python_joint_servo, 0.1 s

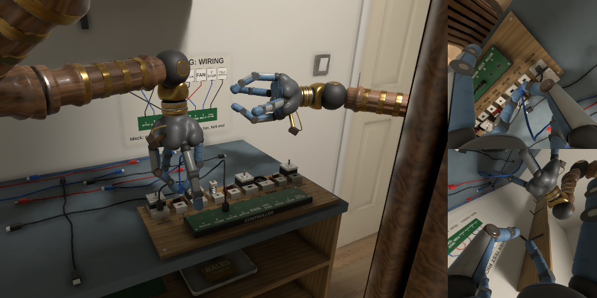R joints 87 45 -113 114 127 -36 -86, 582 -61 253, 33 94 0, 0 0 100, 24, tips 0 -22 179, 146 0 158, 0 22 179, -144 0 159. L joints 55 60 -107 120 60 -94 -21, 492 152 74, -8 0 -100, 1 100 0, 4, tips 0 11 178, 116 0 177, 0 -12 178, -124 0 174. Torso joints 484. Base. Camera -176 386 451, 82 -44 -37, -47 -88 1
right.servo_j([1.524, 0.784, -1.968, 1.991, 2.219, -0.622, -1.501])
right.gripper.move(0.024)
right.move_thumb(0.000, -0.022, 0.179)
right.move_index(0.146, 0.000, 0.158)
right.move_middle(0.000, 0.022, 0.179)
right.move_ring(-0.144, 0.000, 0.159)
left.servo_j([0.951, 1.039, -1.860, 2.100, 1.041, -1.642, -0.359])
left.gripper.move(0.004)
left.move_thumb(0.000, 0.011, 0.178)
left.move_index(0.116, 0.000, 0.177)
left.move_middle(0.000, -0.012, 0.178)
left.move_ring(-0.124, 0.000, 0.174)
torso.move(0.484)
base.move(0.000, 0.000, 0.000)

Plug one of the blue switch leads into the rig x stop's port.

right.move_index(0.146, 0.000, 0.157)
right.move_ring(-0.146, 0.000, 0.157)
left.servo_j([0.953, 1.039, -1.860, 2.099, 1.041, -1.640, -0.361])
left.gripper.move(0.000)
left.move_thumb(0.000, -0.019, 0.154)
left.move_middle(0.000, 0.033, 0.139)
left.move_ring(-0.130, 0.000, 0.170)
